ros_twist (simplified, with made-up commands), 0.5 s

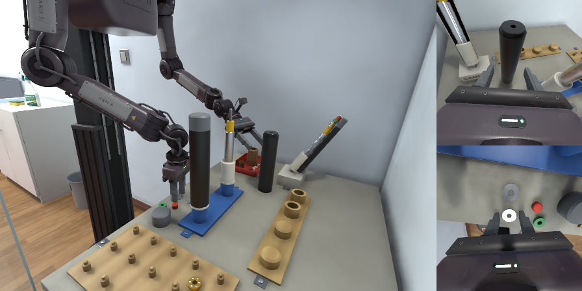R 310 -122 6, 0 0 -100, -2 -100 0, 42. L 534 68 157, 73 -46 -50, -53 -85 0, 66. Base. Camera 617 -699 420, -27 90 -34, 96 29 3

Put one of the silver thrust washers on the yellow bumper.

right_twist: {linear: {x: 0.000, y: 0.001, z: 0.014}, angular: {x: 0.00, y: 0.00, z: 0.00}}
right_gripper: {position: 0.021}
left_twist: {linear: {x: 0.000, y: 0.000, z: 0.000}, angular: {x: 0.00, y: 0.00, z: 0.00}}
left_gripper: {position: 0.066}
cmd_vel: {linear: {x: 0.000, y: 0.000}, angular: {z: 0.000}}
